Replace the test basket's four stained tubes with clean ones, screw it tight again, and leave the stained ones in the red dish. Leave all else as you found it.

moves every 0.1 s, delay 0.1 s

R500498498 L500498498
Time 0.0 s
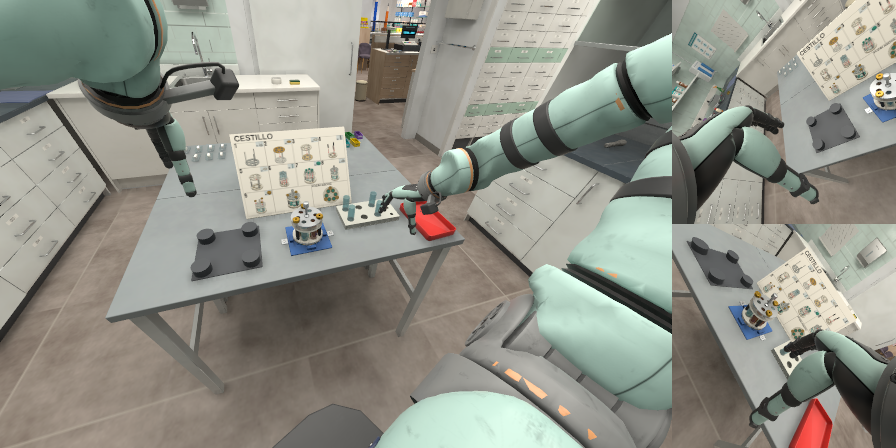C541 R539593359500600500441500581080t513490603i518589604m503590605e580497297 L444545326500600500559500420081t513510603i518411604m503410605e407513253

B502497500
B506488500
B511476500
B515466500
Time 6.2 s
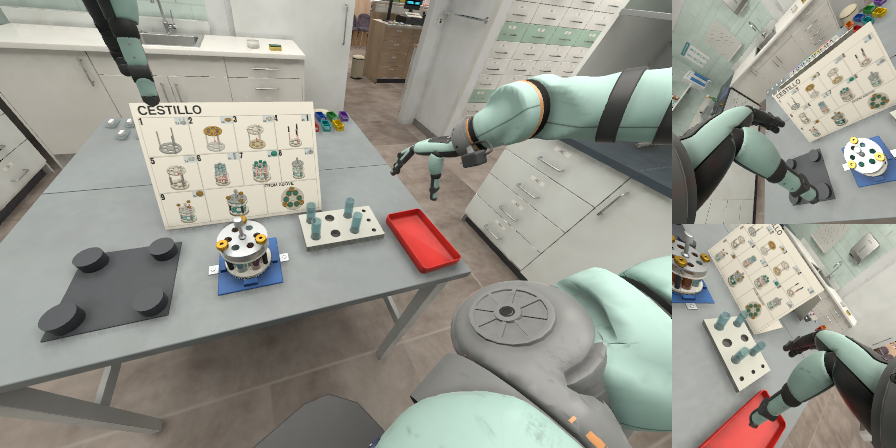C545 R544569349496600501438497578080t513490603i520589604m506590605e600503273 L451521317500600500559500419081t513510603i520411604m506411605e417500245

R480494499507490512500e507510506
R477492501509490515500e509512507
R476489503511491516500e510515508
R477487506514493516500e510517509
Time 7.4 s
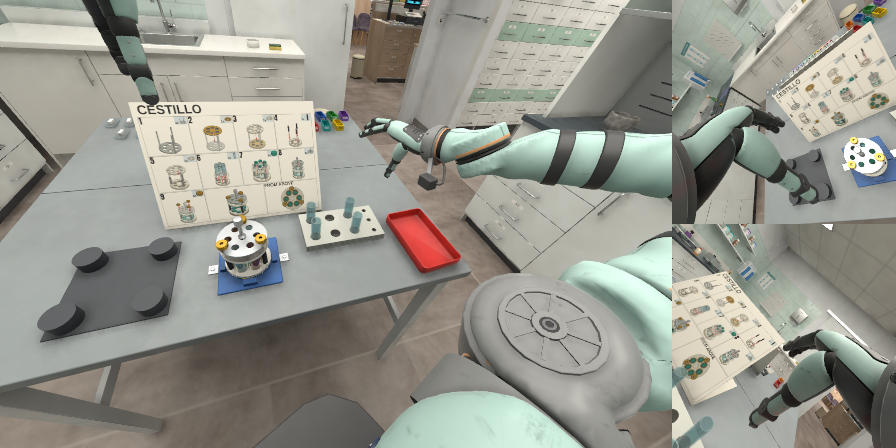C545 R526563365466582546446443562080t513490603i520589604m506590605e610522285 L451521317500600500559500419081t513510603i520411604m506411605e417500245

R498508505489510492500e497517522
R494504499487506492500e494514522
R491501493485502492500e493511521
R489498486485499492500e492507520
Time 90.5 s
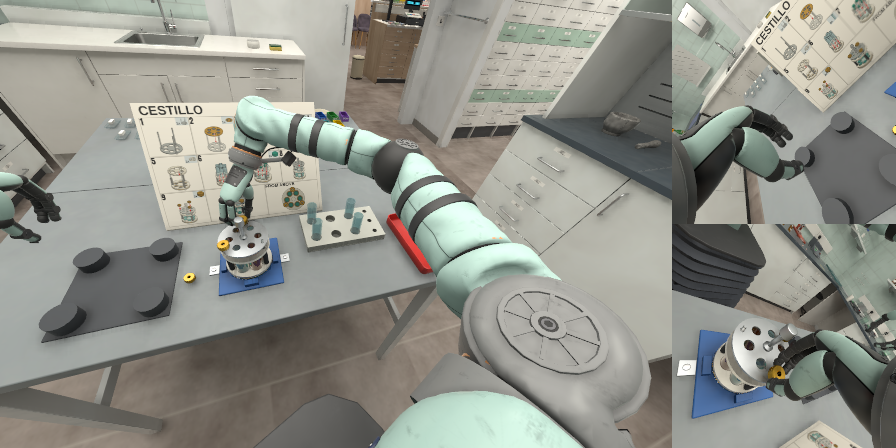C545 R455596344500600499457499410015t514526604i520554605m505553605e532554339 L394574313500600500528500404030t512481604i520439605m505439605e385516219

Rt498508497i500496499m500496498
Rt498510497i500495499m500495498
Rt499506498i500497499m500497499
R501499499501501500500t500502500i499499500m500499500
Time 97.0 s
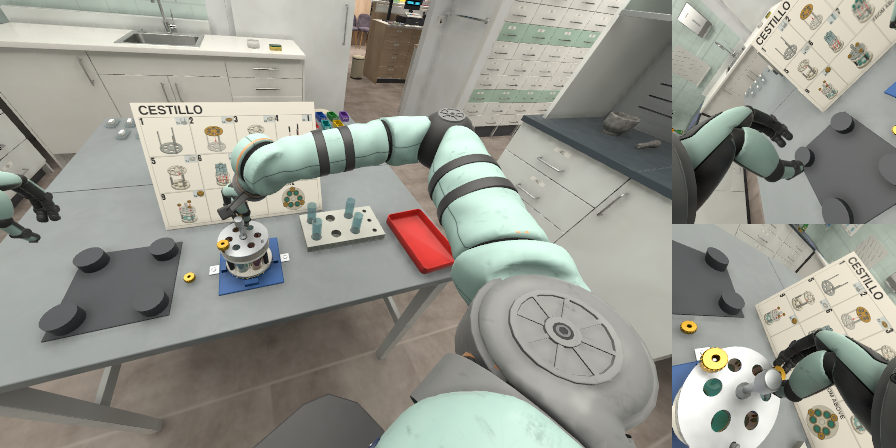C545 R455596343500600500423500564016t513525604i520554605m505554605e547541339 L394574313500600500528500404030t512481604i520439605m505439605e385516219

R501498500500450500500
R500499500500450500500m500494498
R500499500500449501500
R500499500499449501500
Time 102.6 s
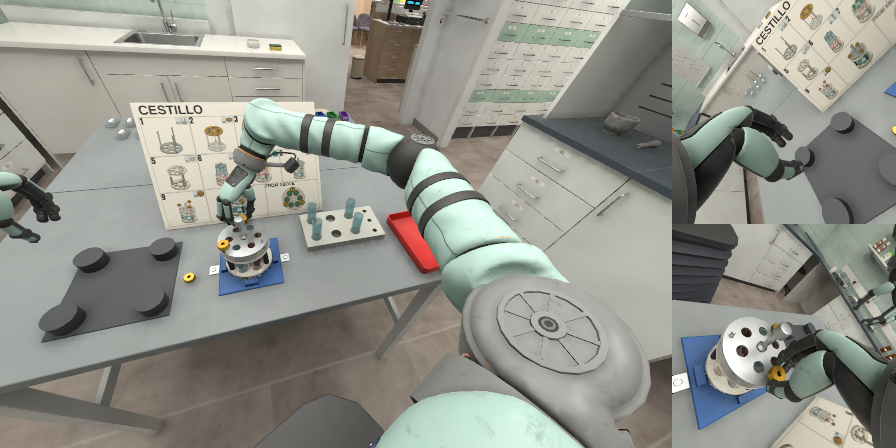C545 R455596344501600500425501433019t513524605i520555605m506556605e538552340 L394574313500600500528500404030t512481604i520439605m505439605e385516218

R501498499500550501500t500499500m500501500
R501498498500551501500
R500498497500551501500
R500498498500550501500t500499500
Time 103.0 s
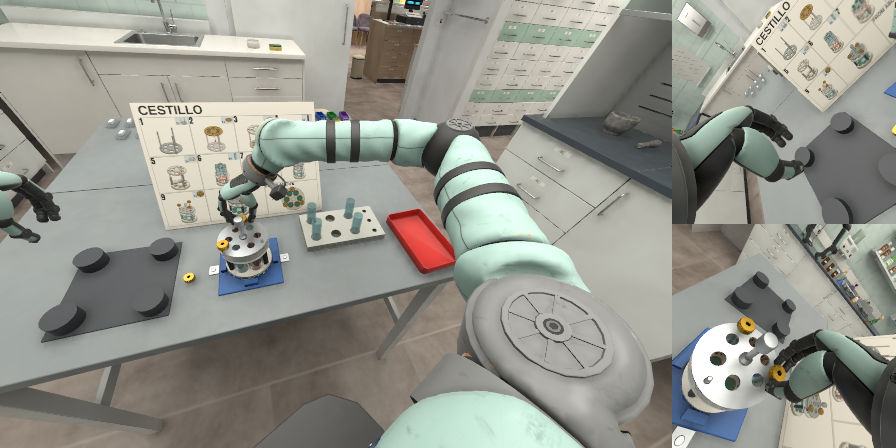C545 R455596344501600500400501504021t513523605i520557606m506557605e550545339 L394574313500600500528500404030t512481604i520439605m505439605e384516219

R500498498500550501500
R500498499501547500500
R499497499501530500500
hold
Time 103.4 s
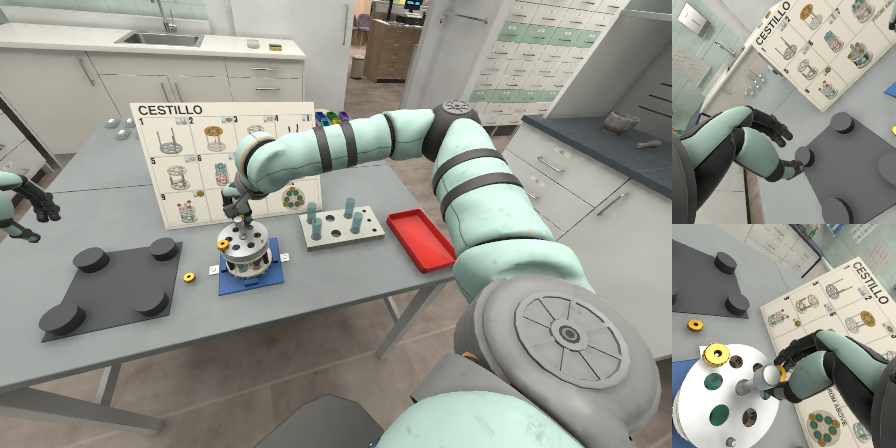C545 R455596343500600499426501567022t513522605i520557606m506557605e547538339 L394574313500600500528500404030t512481604i520439605m505439605e384516219

R501499500501502500500
R502499500
hold
Rt500503500i500496500m500497500
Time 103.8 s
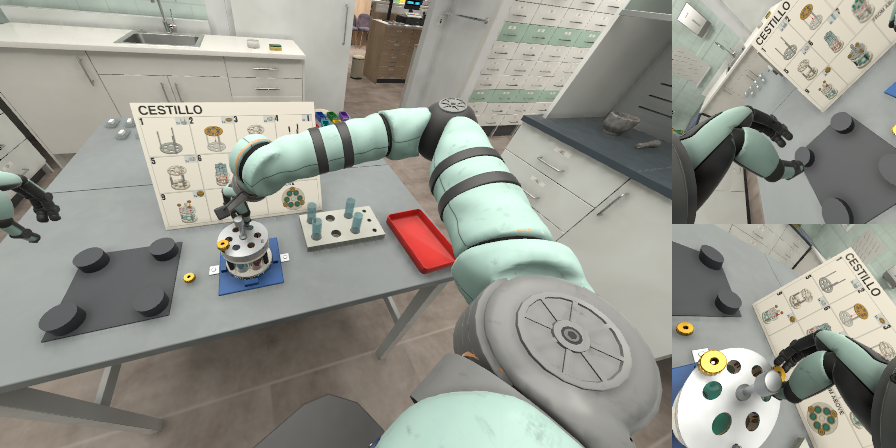C545 R455596343500600500429500571022t513522605i520557606m506557605e545537339 L394574313500600500528500404030t512481604i520439605m505439605e384516219

Rt500502500i500498500m499499500
Rt500506499i499496499m499497499
R501498499500499500500t499500500i500498500m500498500
R501498499500495500500t500504499i500497499m500498499
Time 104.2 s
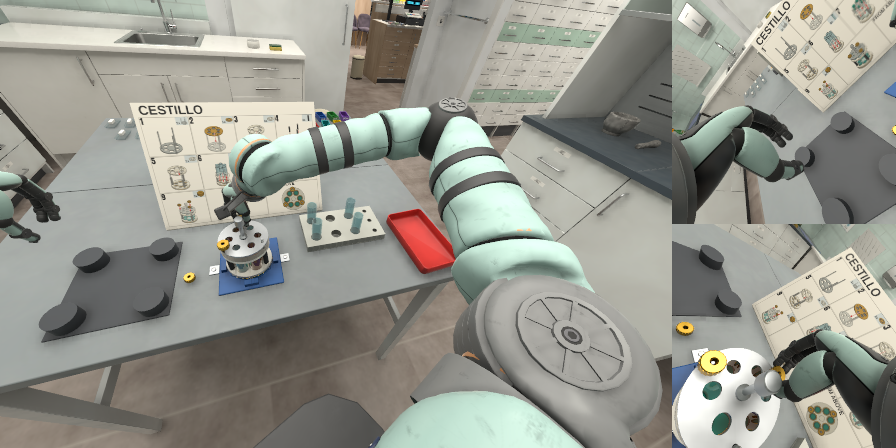C545 R455596343500600500429500570017t513524604i520554605m505555605e545537339 L394574313500600500528500404030t512481604i520439605m505439605e384516219

R501499499500478500500t500508498i499495499m500496499
R501499499500459500500t501511497i499494498m500495498
R501499499500451500500
R501498500500450500500m500495498
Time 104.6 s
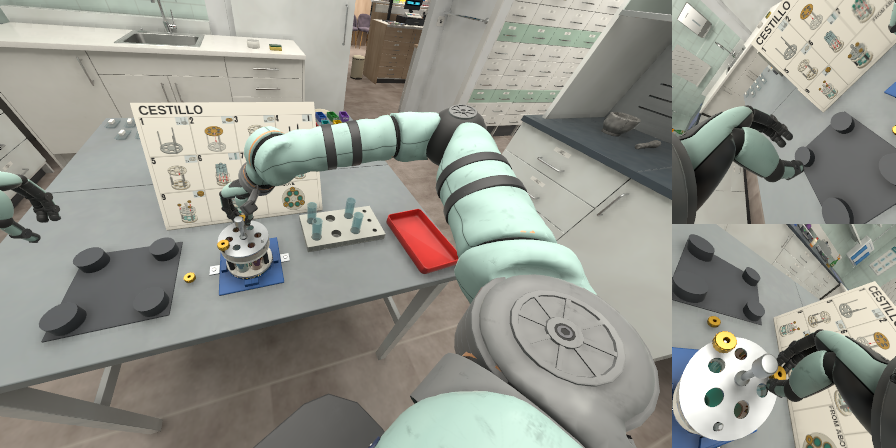C545 R456596343501600500406501535015t514526604i520553605m505554605e550539339 L394574313500600500528500404030t512481604i520439605m505439605e384516219

R501498501500449501500
R500499500499449501500t499509497
R500498499499449501500
R500498499499448501500
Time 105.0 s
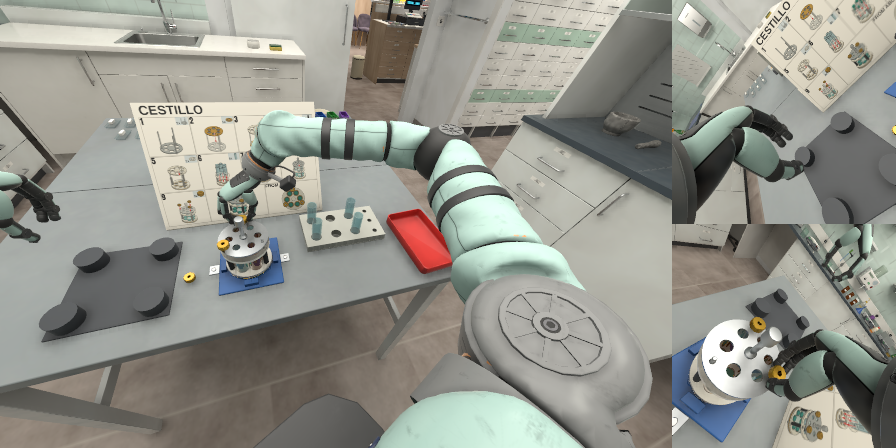C545 R456596344501600500408501460015t514526604i520554605m505554605e548547340 L394574313500600500528500404030t512481604i520439605m505439605e384516219

R500499499500448500500
R500498499500452500500
R500498498500470500500
hold
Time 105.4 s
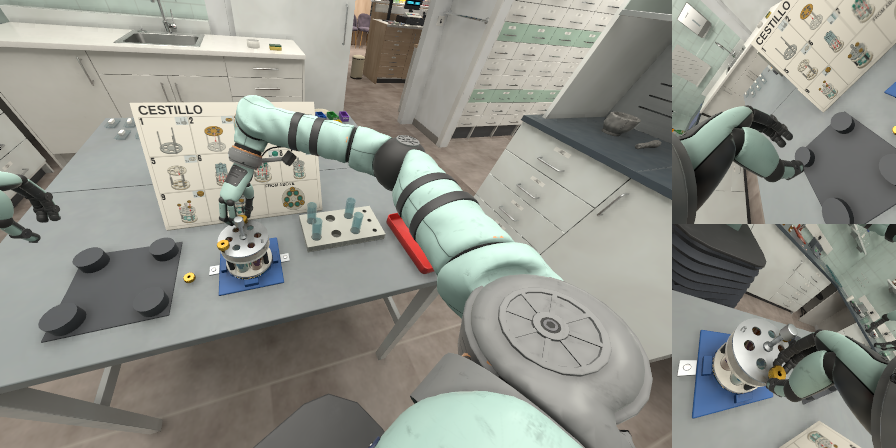C545 R456596344499600499457499410015t514526604i520554605m505554605e532553339 L394574313500600500528500404030t512481604i520439605m505439605e385516219

hold
R501498499t498508498i499495499m500497499
Rt498506498i499496499
Rt499505499i499497499m500498499
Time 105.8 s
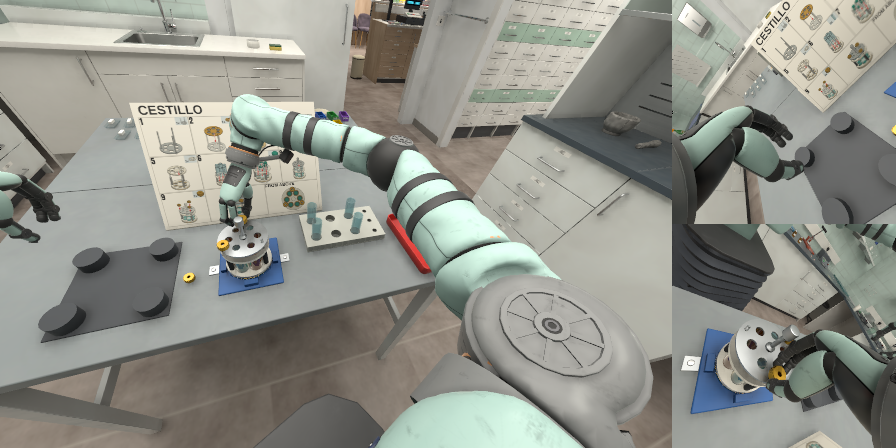C545 R455596344500600500460500408015t513525604i520553605m505554605e529553338 L394574313500600500528500404030t512481604i520439605m505439605e384516218

R500498499500501500500t500502500i500499500m500499500
R501498499500505500500t501500500i500501500m500501500
R501499499500522500500t501499500i500501500
R501499499500541500500i500501500m500501500
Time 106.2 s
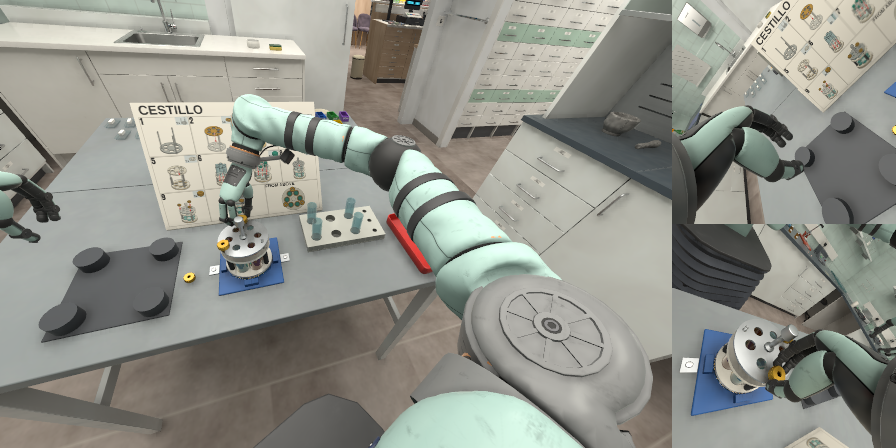C545 R455596344500600500453500412018t514524604i520555605m505555605e530553339 L394574313500600500528500404030t512481604i520439605m505439605e385516219

R502498499500549500500
R502498499500551501500m500501500
R501498498500551501500e530478499
R501498498500551501500
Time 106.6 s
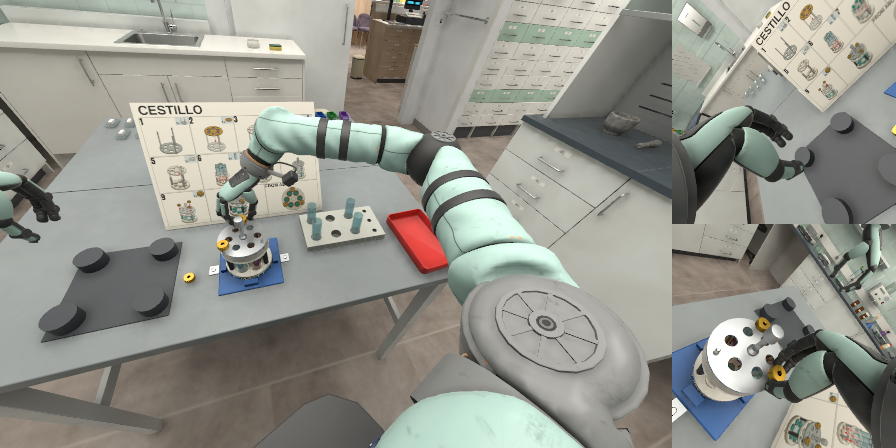C545 R455596344501600500406501466019t514523604i521556606m505556605e546550340 L394574313500600500528500404030t512481604i520439605m505439605e384516218

R500498498500550501500
R500498498500550501500
R500498498500551500500
R500498499501548500500t499500500i500501500
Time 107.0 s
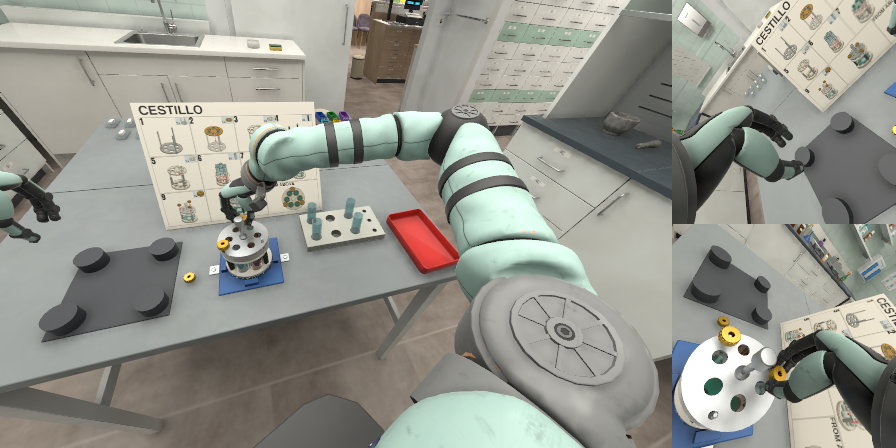C545 R456596343501600499409501541019t514524604i521556606m505556605e551539339 L394574313500600500528500404030t512481604i520439605m505439605e384516219

R500498499501530501500
R500498499t499499500
R501498500501502500500
hold
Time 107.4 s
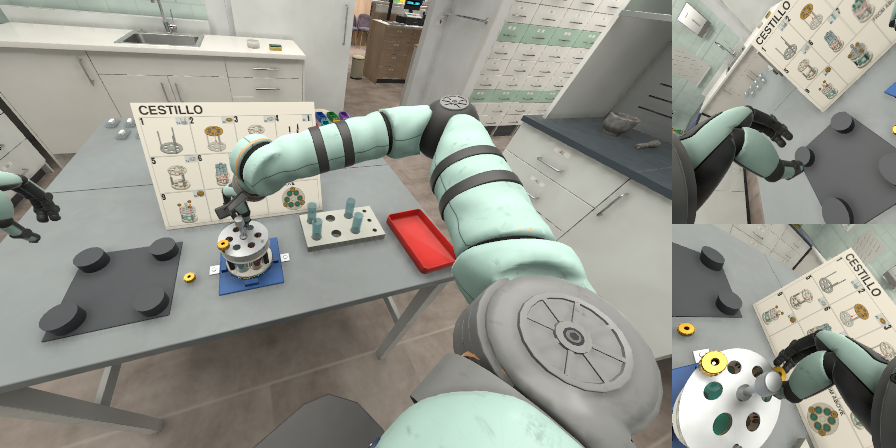C545 R455596343500600499429500570020t513523604i521556606m505556605e545536339 L394574313500600500528500404030t512481604i520439605m505439605e385516219

Rm500501500
Rt499502500i499496500m500498500
Rt499504500i499495500m500496500
R500499498500499500500t500504500
Rt500502499i500498499m500500499
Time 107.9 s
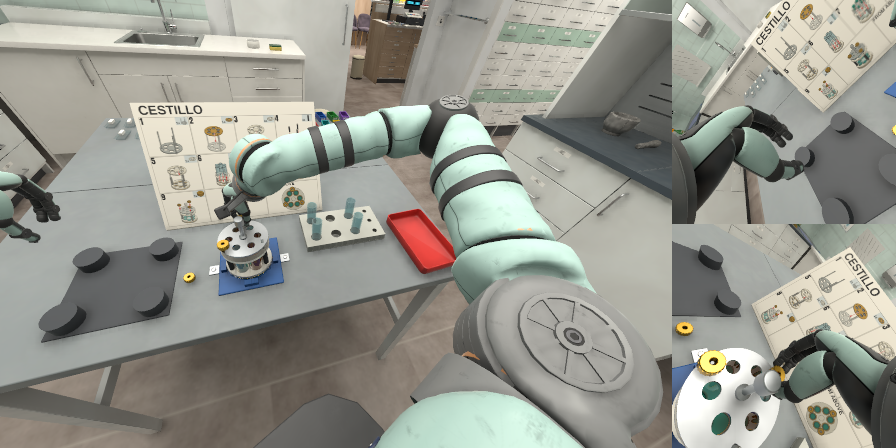C545 R455596344500600500429500571018t513524604i520554606m505555605e545536339 L394574313500600500528500404030t512481604i520439605m505439605e384516219

R501498499500496500500t501506498i500497498m500499499
R501499499500478500500
R501499499500459499500t501507498i499496499m500497499
R501499499500451500500
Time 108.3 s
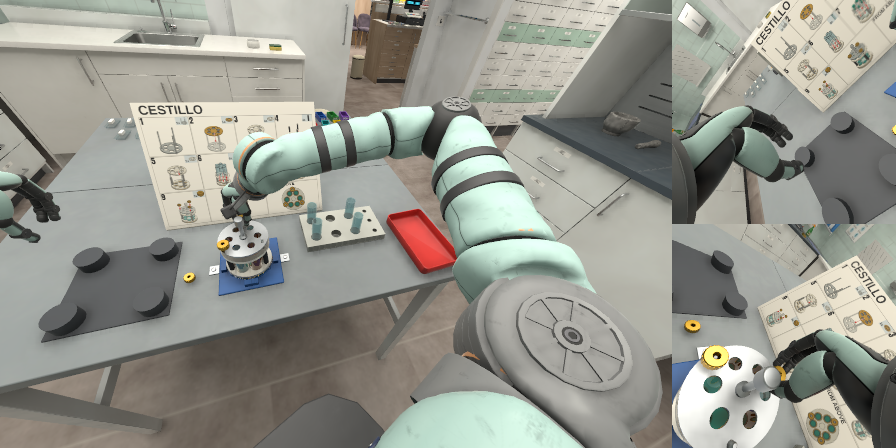C545 R455596343500600500419500559016t513525604i520553605m505554605e547537339 L394574313500600500528500404030t512481604i520439605m505439605e385516219

R501499500500449501500t500507498i499495499m500496499
R501498500500449501500t500508498i499494499
R500498500499449500500
R500499500499449500500
